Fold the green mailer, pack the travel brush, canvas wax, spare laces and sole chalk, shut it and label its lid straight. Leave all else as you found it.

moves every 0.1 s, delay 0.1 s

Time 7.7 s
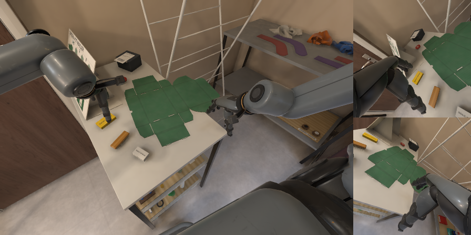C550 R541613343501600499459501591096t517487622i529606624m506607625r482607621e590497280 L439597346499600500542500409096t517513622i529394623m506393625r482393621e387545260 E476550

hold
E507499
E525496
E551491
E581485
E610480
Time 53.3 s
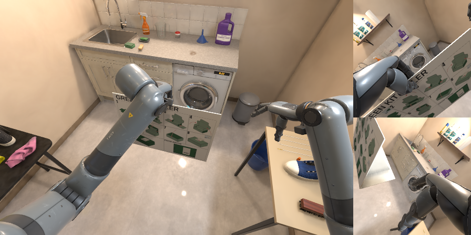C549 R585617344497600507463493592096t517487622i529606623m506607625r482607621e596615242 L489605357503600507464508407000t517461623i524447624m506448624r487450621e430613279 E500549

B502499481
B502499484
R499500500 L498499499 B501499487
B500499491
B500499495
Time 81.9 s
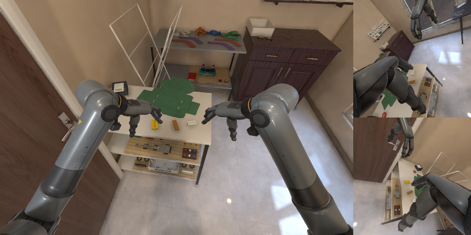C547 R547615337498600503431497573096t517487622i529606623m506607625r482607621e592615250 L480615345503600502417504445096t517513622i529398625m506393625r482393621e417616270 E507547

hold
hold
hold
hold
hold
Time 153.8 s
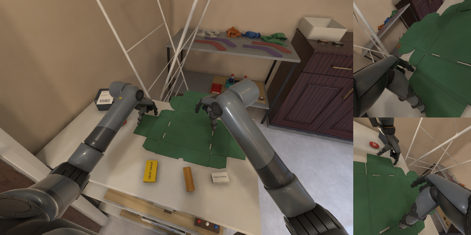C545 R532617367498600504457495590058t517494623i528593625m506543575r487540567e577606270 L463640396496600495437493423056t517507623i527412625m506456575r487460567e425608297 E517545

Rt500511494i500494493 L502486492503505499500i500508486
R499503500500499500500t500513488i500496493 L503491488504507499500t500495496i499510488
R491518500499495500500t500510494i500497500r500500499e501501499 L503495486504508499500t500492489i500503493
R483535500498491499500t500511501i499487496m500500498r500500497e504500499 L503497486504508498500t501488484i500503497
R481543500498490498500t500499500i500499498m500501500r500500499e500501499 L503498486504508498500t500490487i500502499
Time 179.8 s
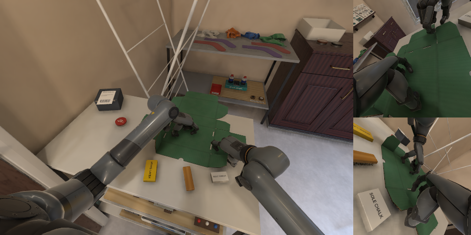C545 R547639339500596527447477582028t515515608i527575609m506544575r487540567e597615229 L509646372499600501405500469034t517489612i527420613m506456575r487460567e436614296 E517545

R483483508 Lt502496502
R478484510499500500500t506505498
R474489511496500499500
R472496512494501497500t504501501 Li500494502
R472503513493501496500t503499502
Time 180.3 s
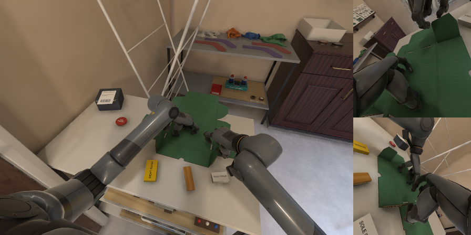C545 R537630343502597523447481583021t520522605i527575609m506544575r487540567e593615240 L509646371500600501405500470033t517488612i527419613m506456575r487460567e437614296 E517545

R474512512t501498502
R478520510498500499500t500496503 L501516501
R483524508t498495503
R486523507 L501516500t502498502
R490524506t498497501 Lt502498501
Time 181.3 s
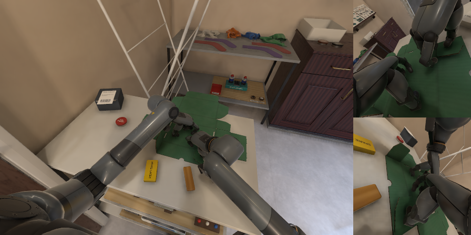C545 R524645347505598519447486584027t518516608i527575609m506544575r487540567e583618246 L510646371500600501405500470034t517488611i527419613m506456575r487460567e437614295 E517545

R501499503t499501500
R503481503
R507463503t499501499
R511456505t500501499
R515459509
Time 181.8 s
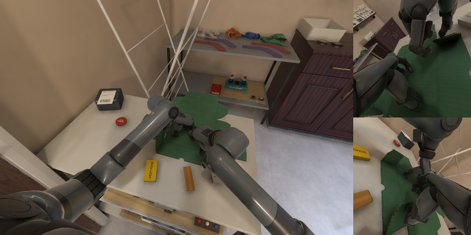C545 R526631348505598520447486584026t516517607i527575609m506544575r487540567e586616250 L510646371500600501405501470034t517488611i527419613m506456575r487460567e437614295 E517545

R524474519t501500500
R533489529
R538499534
R539503534
R540505535
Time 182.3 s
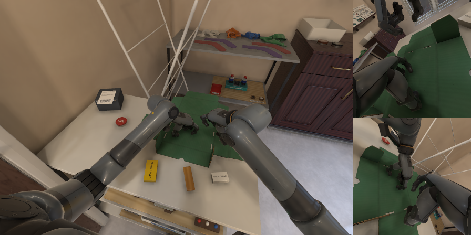C545 R543623361505598519447486584025t517518607i527575609m506544575r487540567e591609258 L509646371500600501405501470034t517488611i527419613m506456575r487460567e437615295 E517545

R539505534
R538505534
R536507533
R532518532500500500500
R526529528
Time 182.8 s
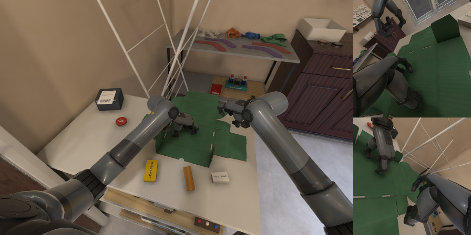C545 R562627378504598519447486584025t517518607i527575609m506544575r487540567e594601266 L509646371500600501405501470034t517488611i527419613m506456575r487460567e437615295 E517545

R519539524
R512541519
R506528512
R501512505
hold
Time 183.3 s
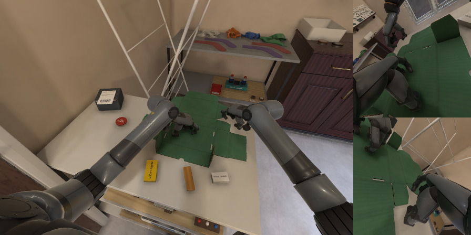C545 R568641385504598519447486584025t517518607i527575609m506544575r487540567e590600270 L510646371500600501405501470034t517488611i527419613m506456575r487460567e437614295 E517545

hold
hold
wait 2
R500504503
hold
hold
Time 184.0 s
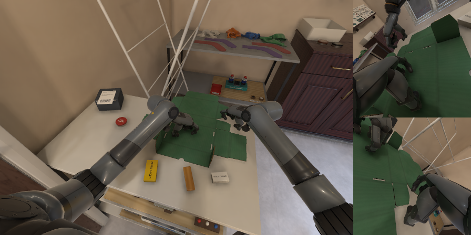C545 R568641385505598519447486584025t517518607i527575609m506544575r487540567e590601269 L510646371500600501405501470034t517488611i527419613m506456575r487460567e437614295 E517545

hold
R500509502
R499516503 Lt501497501
R499519503
R498516503
R495511504
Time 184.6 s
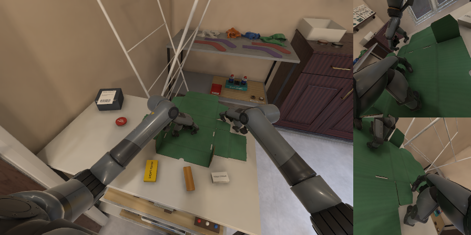C545 R567647385505598519447486584025t517518607i527575609m506544575r487540567e588602269 L510646371500600501405501470034t517488611i527419613m506456575r487460567e437615295 E517545

R492505505
R492504505
R492503505500499501500
R493500505t502501500 Li501494503
R494496505502500502500t503502500
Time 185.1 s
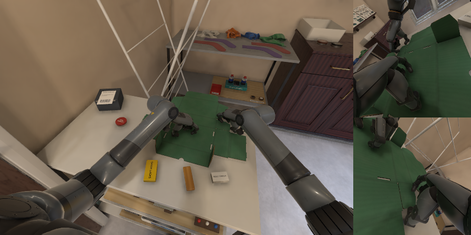C545 R564647386505598519446486583027t515516608i527575609m506544575r487540567e587601271 L509646372500600501405501469034t517489611i527419613m506456575r487460567e437615295 E517545

R493491504504500503500t504503499 L500515500
R493487503505500504500
R492485504505500504500t505504498 Li501492502
R490485505504500504500t506505498
R486484505
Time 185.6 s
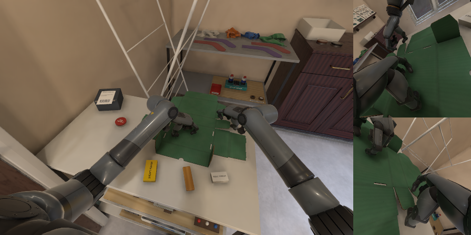C545 R563641387501596527447478582028t514515608i527575609m506544575r487540567e588603268 L509646372501600501405501469033t518488611i527420613m506456575r487460567e436615295 E517545

R483484506t506506498
R478485509498500500500t507505498
R473489510496501498500t507504499 Li501492503
R471497511494501497500
R471505512493501496500t504500501 L500515499499500501500
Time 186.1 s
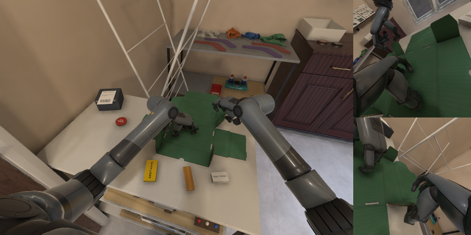C545 R553631390501597524447480582021t519522605i527575609m506544575r487540567e584599275 L509646371501600501405501469033t518487611i527418613m506456575r487460567e437615295 E517545

R474514511t502498502
R479521509t500496503 L501515500t500500502
R484524508t498496502 L502515500
R486524507500500500500t497497501e490500504 Li500494502
R490524505t497498501e495498504 Lt500500501
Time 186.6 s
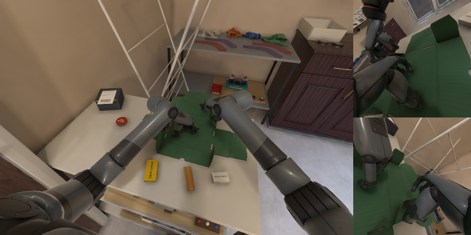C545 R541638393504598519447486583024t520519608i527575609m506544575r487540567e575597280 L510646371501600501405501469033t518487611i527419613m506456575r487460567e437615295 E517545

R494522504t498498501e496499502
R498514503 Lt500500501
R499507503t499499500
Rt499499500 L500515499
R500502503
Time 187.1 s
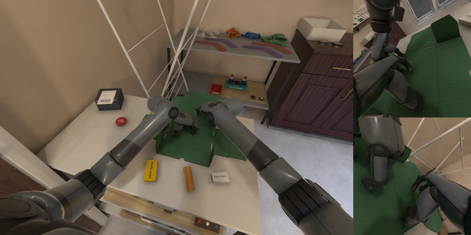C545 R539645394505598519447486584026t518517608i527575609m506544575r487540567e574597281 L510646371501600501405501469033t518488611i527419613m506456575r487460567e437615295 E517545

R501498502t499500500 L500515499
R504480501
R507461500t499501499
R512453495t500501500
R518459489
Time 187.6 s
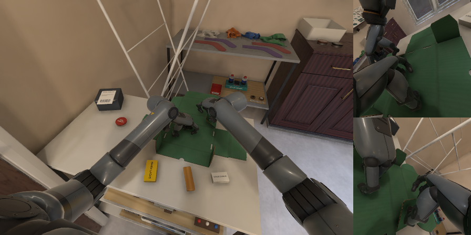C545 R540633393505598520447486583026t516517608i527575609m506544575r487540567e579595280 L509646371501600501405501469033t518488611i527419613m506456575r487460567e437615295 E517545

R528477479
R537494471t501500500 Li501492503
R541504466
R541506465
R540507466
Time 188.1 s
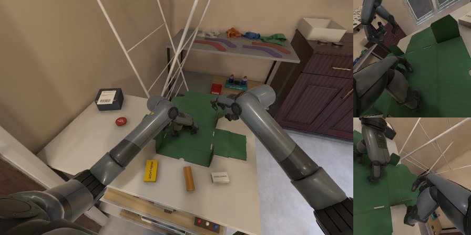C545 R557624378505598520447485583025t517517608i527575609m506544575r487540567e595600265 L509646371501600501405501469033t518488611i527419613m506456575r487460567e437615295 E517545

R539510466 Lt499500502
R535520468
R529530472
R524540476
R518542481
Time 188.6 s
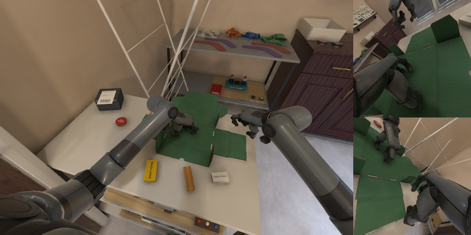C545 R575633360505598520447486583025t517517608i527575609m506544575r487540567e604605245 L509646371501600501405501469033t517488611i527419613m506456575r487460567e437615295 E517545

R510528489
R503511498
R501503502 Lt499501501
hold
Li501491502
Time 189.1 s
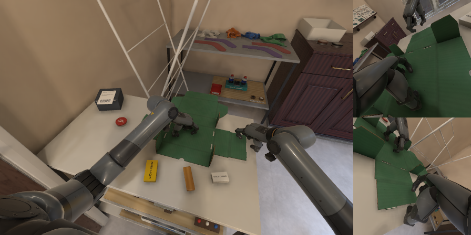C545 R578642355505598519447486583025t517517608i527575609m506544575r487540567e605606241 L509646371501600501405501469033t517488611i527419613m506456575r487460567e437615295 E517545

hold
hold
R501501502
hold
Lt499501502
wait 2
R500508504
R499515505
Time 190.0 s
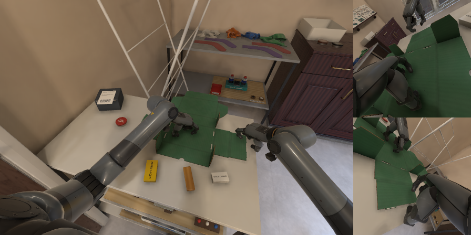C545 R578642356505598519447486583025t517517608i527575609m506544575r487540567e605606241 L509646371501600501405501469033t517488611i527419613m506456575r487460567e437615295 E517545

R499517505500499500500
R499516505
R496511506
R492505505 Lt499502502
R491504504499500501500
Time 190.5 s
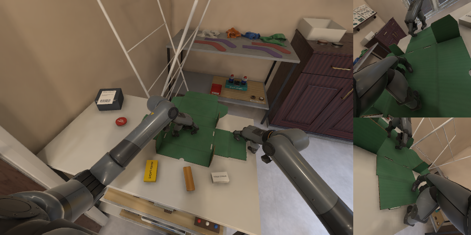C545 R577647357505598520446486583025t517518608i527575609m506544575r487540567e603607242 L509646371501600501405501469033t517488611i527419613m506456575r487460567e437615295 E517545

R493503504
R494499504500500501500t502501500
R495495503502500502500
R495490503504500503500
R494488503505500504500t504503498 L499515500
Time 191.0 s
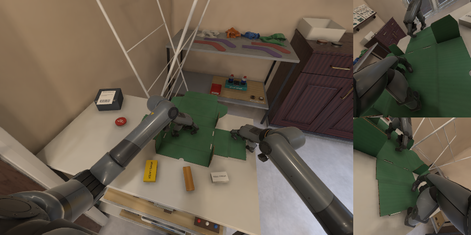C545 R574646358503598521446484583027t515516609i527575609m506544575r487540567e602608242 L509646371501600501405501469034t517489611i527419613m506456575r487460567e436615295 E517545

R493487503505500504500
R491486504504500503500t505504498
R488485505502500502500t505504498 Lt500500501
R486484506t505504498
R483485507499500501500
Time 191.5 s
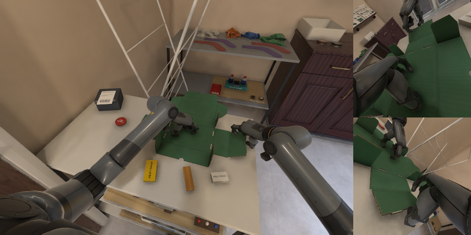C545 R571637359499596528446476581026t516517607i527575609m506544575r487540567e602608242 L509646371501600501405501469034t517488611i527419613m506456575r487460567e436615295 E517545

R483489507498501500500t505503499 L500515500
R488495505
hold
Rt502500501
Rt501499501 L500515500i501493503
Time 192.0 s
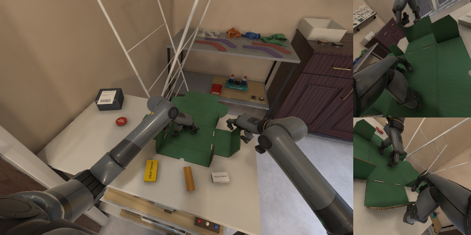C545 R567632360500596526447478582023t520520606i527575609m506544575r487540567e601607245 L510646371501600501405501469034t517488611i527418613m506456575r487460567e437615295 E517545

R502503502
R515506498499499499500t500499501
R528511494t500499501 Lt500501502
R528518494500499499500t499499501
R520525497t499499501 Li500493503
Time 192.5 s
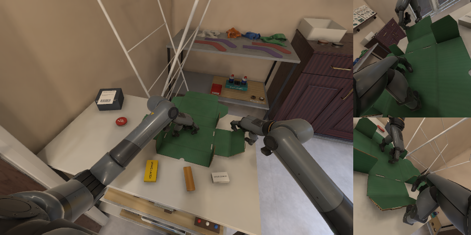C545 R574635358501597526446479581024t519519607i527575609m506544575r487540567e605606241 L510646371501600501405501469034t517488611i527418613m506456575r487460567e437615295 E517545

R509530500t498499500 Lt500501502
R501530503
R494521505
R489508506 Li501493502
R488501506502500501500 Lt501501501
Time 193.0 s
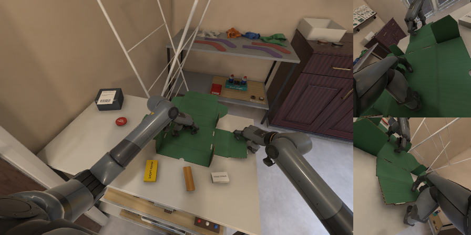C545 R576647358501596526445479581025t517517608i527575609m506544575r487540567e602608240 L510646371501600501405501469034t517488611i527419613m506456575r487460567e437615295 E517545

R488499505504500503500
R490498504504499502500
R493495504503499500500
R493485504
R490473505
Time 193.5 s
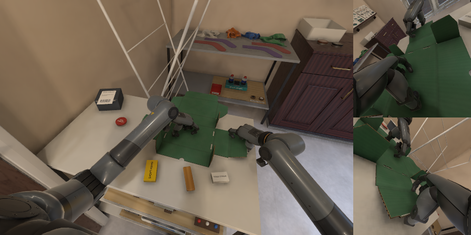C545 R570644359499595532445473579026t516517608i527575609m506544575r487540567e601610240 L509646371501600501405501469034t517488611i527419613m506456575r487460567e437615295 E517545

R484465507t501501500
R478462509
R475468511
R474477511 Lt501500501
R474482510t501501499
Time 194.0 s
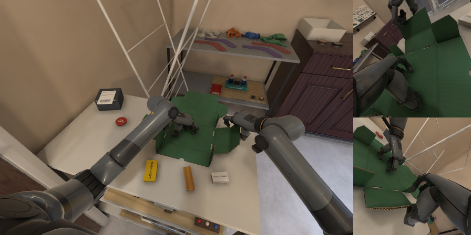C545 R559626362499595532445473579026t517517608i527575609m506544575r487540567e599608249 L510646371501600501405501469034t517488611i527419613m506456575r487460567e437615295 E517545

R474484510
R472489511
R471495512
R470498512 Li501494502
R474496510
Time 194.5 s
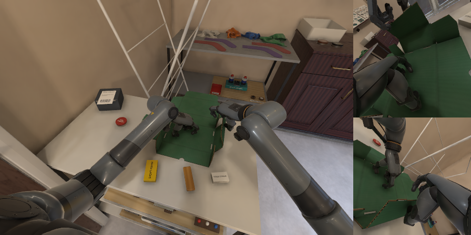C545 R544618367499595532445473579025t518518607i527575609m506544575r487540567e592608258 L510646371501600501405501469034t517488611i527418613m506456575r487460567e437615295 E517545

R497488499
R521480486499499500500i500497500
R523484473496496497500t500500501i500495500
R511494466492493493500i500495500
R498503464490492491500i499495500
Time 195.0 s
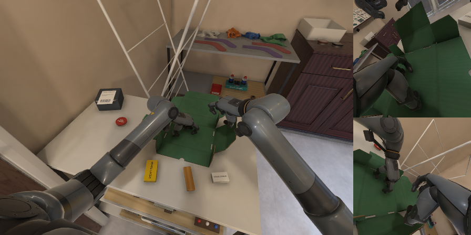C545 R545611359501596529441477577023t518518608i526571609m506544575r487540567e598605256 L509646371501600501405501469034t517488611i527418613m506456575r487460567e436615295 E517545

R490509463489491491500t500503499i500498499r500500499 Lt501500502i501495503
R488511463488490491500t500511498i499492497m500500497r500500497
R488511466488490491500t500505500i500498500m500500499r500500499
R493508480492494494500t500504501i500500501m500500501r500500501
R498504495i500502502m500500502
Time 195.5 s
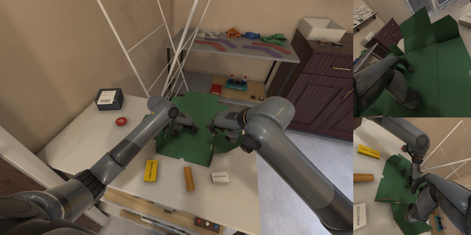C545 R540614339514598512427502568013t518525607i526565608m506544574r487540565e602603254 L510646371501600501405501469034t517489611i527419613m506456575r487460567e437615295 E517545

Rt500505498i499494497m500500499r500500499
Rt499500500i500501500m500501500r500499500
R500505501t499500500i500502500m500500501r500500501
R494519494502501503500t500498501m500500501r500500501
R488533488504502505500t500501500i500499501 Lt501499501
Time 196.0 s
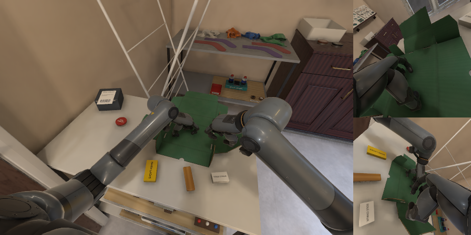C545 R540616337514598511427502568012t517526608i526566608m506544575r487540567e601604252 L510646371501600501405501469034t517489611i527419613m506456575r487460567e437615295 E517545

R489537489504501505500t501503499i500497499m500500499r500500499
R494532495503501503500t500502500i500498500
R498529499t500504499i500497499e494511484
R500525501t501508497i500494497m500500497r500500497e494508489 Li501495502
R501515503t500499500i500501500m500500501r500500501
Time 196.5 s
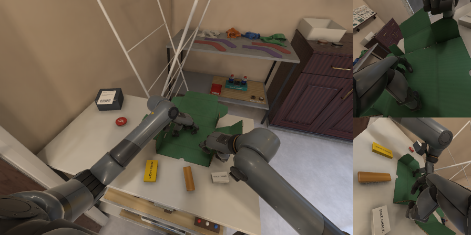C545 R535632333509598516428495570008t517530607i525563608m506544574r487540566e599611240 L510646371501600501405501469034t517488611i527419613m506456575r487460567e437615295 E517545

Ri500503501m500500501r500500501
hold
Rt500500501i500498501
Rt500504501i500496501
Ri500496500
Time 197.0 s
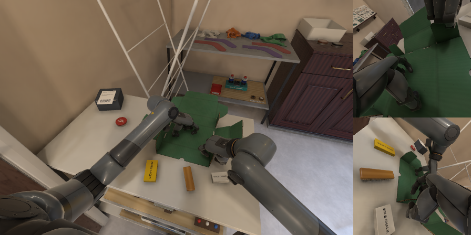C545 R535635333509598516428495570008t517529607i525563609m506544575r487540566e599612240 L510646371501600501405501469034t517488611i527419613m506456575r487460567e437615295 E517545

Rt500504500i500495500
Ri500495500
R500502502t500502500i500495500
Rt500503500i500495500
Rt500503500i500495500
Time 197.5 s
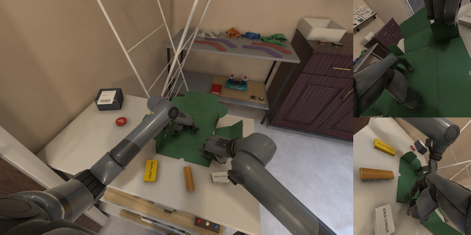C545 R535635333509598516428495570000t518534608i525556609m506544575r487540566e599612240 L510646371501600501405501469034t517488611i527419613m506456575r487460567e437615295 E517545

Rt500504500i500495500
Rt500504500
R501501503t500500499i500499500
R502499505t501506497i500494496m500500499r500500499
R503497509499500501500t502512493i499488491m500500497r500500497
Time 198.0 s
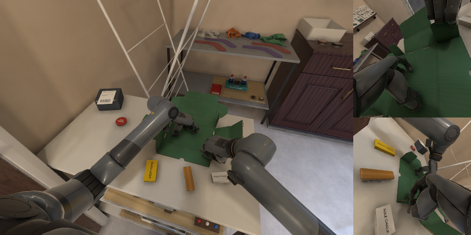C545 R535635333509598516428495570000t518536608i524552610m506544575r487540566e599611240 L510646371501600501405501469034t517488611i527419613m506456575r487460567e437615295 E517545

R504495513t503518490i499484487
R506494517498499501500t503519489i499483486m500500497r500500497 Li500496501
R507494522497499502500t504519488m500500497r500500497
R509496526497500503500m500500497r500500497
R510500529495500504500m500500497r500500497 Li500497502
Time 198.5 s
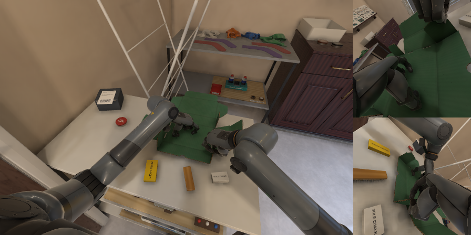C545 R537631340506599514428495569000t515537607i524550609m506544570r487540562e599608248 L510646372501600501405501469034t518488611i527418613m506456575r487460567e437615295 E517545

R510504530494500505500m500500497r500500497 Lt500500502
R510510530493500506500 Li500498502
R510515528493500507500t508518489i499484488m500500497r500501498
R509519525493499506500 L499515499
R507522521493499506500 Lt500501502
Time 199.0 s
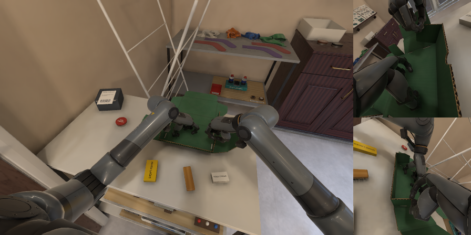C545 R542631354495600503428494570000t513538607i524550608m506544566r487541558e596604259 L510646372501600501405501469034t518488611i527418613m506456575r487460567e437615295 E517545

R505522515495500504500m500501498r500501499 Li500499503
R503519508497500502500t506514492i499487491
R499509498500500500500t502505498i499495497m500499500
R497499490502500497500t500499500i500500499m500499501r500499501
R496497488502500497500t500498500i500501500
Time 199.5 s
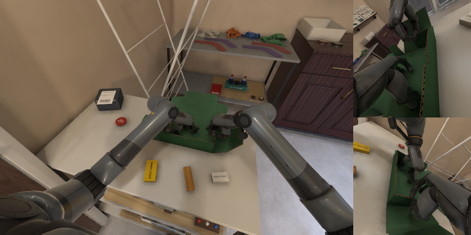C545 R543635358491600500428494570000t513538606i524550608m506544564r487542557e595604261 L510646371501600501405501469034t518488611i527419613m506456575r487460567e437615295 E517545

R497498491502500498500t500497501i500502500
R498498494502500498500t500497500i500503500 Li500499502
R498496495502500498500t501494500i501508500m500500502r500500501
R498496494501500498500t502489501i501513501m500500506r500499504
R498495495501500498500t503491502i501512501m500499507r500499506 Lt499500501
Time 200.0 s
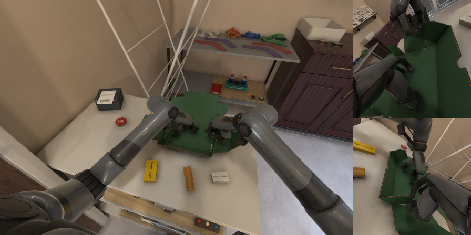C545 R541632353496600504428494569001t514533607i525556608m506544566r487541559e597605257 L510646371501600501405502469034t518488611i527419613m506456575r487460567e437615295 E517545

R499488498t503495501m500500506r500499506 Li500499501
R500481500m500500504r500500504
R500478502m500501503r500501503
R500479502m500500502
R500488502r500500501
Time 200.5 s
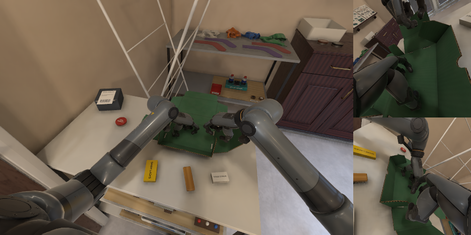C545 R541622351497600505428495569013t517526608i526566609m506544574r487540566e598602259 L510646371501600501405501469034t517488611i527418613m506456575r487460567e437615295 E517545

R501497502
R501501503500500500500
hold
R501502505 Li500500502
R506502521500499499500
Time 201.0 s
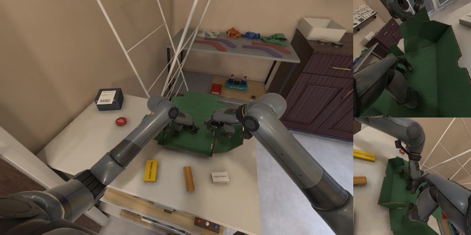C545 R541620351497600505428495569013t517526608i526566609m506544575r487540567e599602259 L510646371501600501405501469034t517488611i527418613m506456575r487460567e437615295 E517545

R511502539501498499500
R513503547501497499500
R514504549501497499500 Li500500502
R514506548501497499500
R514510547
